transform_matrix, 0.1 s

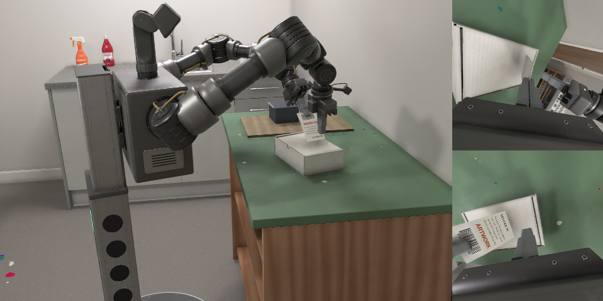R 602 -104 148, 10 13 -99, 2 -99 -12, 0. L 608 19 171, 5 -74 -67, 7 -67 74, 0. Base. Camera -176 -1429 652, 29 89 -35, 94 -33 -4
right matrix: 0.994 0.024 0.103 0.602 0.011 -0.992 0.125 -0.104 0.105 -0.124 -0.987 0.148; gripper: 0.000
left matrix: 0.996 0.068 0.054 0.608 0.086 -0.670 -0.737 0.019 -0.013 0.739 -0.674 0.171; gripper: 0.000
base: 0.000 0.000 0.000

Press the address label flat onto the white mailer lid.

right matrix: 0.994 0.024 0.103 0.602 0.011 -0.992 0.126 -0.104 0.105 -0.124 -0.987 0.148
left matrix: 1.000 0.018 0.017 0.602 0.025 -0.657 -0.753 -0.004 -0.002 0.754 -0.657 0.165
